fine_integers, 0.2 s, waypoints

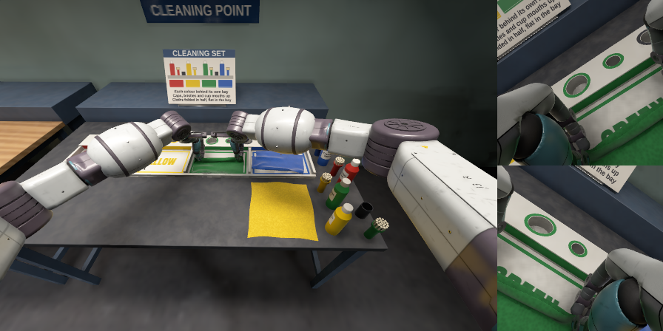R 837 52 45, -10 1 -99, 99 -1 -10, 0, tips 22 52 151, 30 71 154, 6 69 153. L 836 239 44, -11 0 -99, -99 0 11, 0, tips 22 -51 152, 30 -70 154, 6 -69 153. Base. Head 0 46. Camera 201 0 634, 70 0 -72, 0 -100 0
83742,5183,4524,-21802,-21507,1020,0,2200,5230,15068,2990,7082,15364,573,6869,15289,83594,23868,4413,21580,-21672,-1170,0,2237,-5144,15153,3038,-7017,15392,631,-6913,15298,0,0,0,-8,7987

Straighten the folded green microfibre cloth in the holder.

84542,4983,3724,-21839,-21674,936,0,2321,6494,14571,2942,6010,14974,655,6692,15182,84394,23868,3813,21558,-21654,-1223,0,2341,-6546,14602,2953,-5743,14893,650,-6528,15115,0,-28,0,9,7986
